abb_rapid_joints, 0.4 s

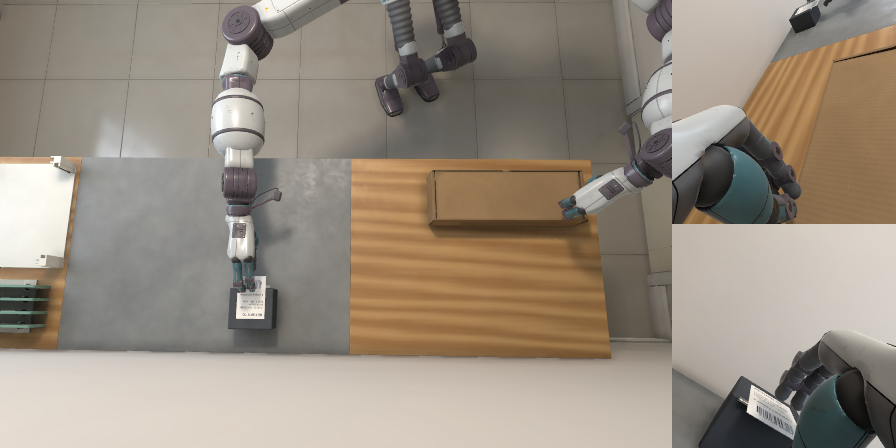R joints 14 74 30 78 54 -15 20, 714 -930 86, 61 -28 -74, 68 -30 67, 56, tips 21 19 153, 34 96 155, 9 96 154. L joints 124 20 -75 70 99 -69 -26, 882 -80 141, 0 0 -100, -27 96 0, 0, tips 22 -52 153, 34 -66 154, 9 -64 155. Torso joints 270. Base. Camera 892 -723 1234, -18 5 -98, 39 92 -2
T_ROB_R: MoveAbsJ [13.9,74.0,29.9,78.5,54.4,-14.9,20.2], vmax, fine, tool0;
T_ROB_R: g_MoveTo 56.4;
T_ROB_R: Set_thumb [21.3,19.4,153.0];
T_ROB_R: Set_index [33.8,95.9,154.6];
T_ROB_R: Set_middle [9.4,96.4,154.4];
T_ROB_L: MoveAbsJ [124.4,19.9,-74.8,70.3,98.9,-69.0,-26.0], vmax, fine, tool0;
T_ROB_L: g_MoveTo 0.0;
T_ROB_L: Set_thumb [21.8,-51.5,152.6];
T_ROB_L: Set_index [33.7,-65.9,154.4];
T_ROB_L: Set_middle [9.3,-63.8,154.6];
Set_torso [269.8];
Set_base [0.0,0.0,0.0];

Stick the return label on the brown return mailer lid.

T_ROB_R: MoveAbsJ [16.7,75.8,25.4,76.4,54.5,-13.3,21.6], vmax, fine, tool0;
T_ROB_R: g_MoveTo 46.0;
T_ROB_R: Set_thumb [21.3,24.4,153.0];
T_ROB_R: Set_index [33.8,90.0,154.6];
T_ROB_R: Set_middle [9.4,90.5,154.4];
T_ROB_L: g_MoveTo 0.2;
T_ROB_L: Set_thumb [21.7,-53.7,152.5];
T_ROB_L: Set_index [33.3,-65.7,154.0];
T_ROB_L: Set_middle [9.2,-62.8,154.2];
Set_base [0.0,0.1,0.0];
